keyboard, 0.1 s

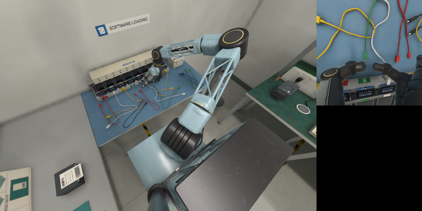R -41 769 737, -17 98 -10, -84 -19 -50, 15, tips 0 -20 158, 30 124 157, 0 18 160, -30 123 158. Base. Camera 1632, 0 85 53, 100 0 0

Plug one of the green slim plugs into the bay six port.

> d3 f9 s4 q1
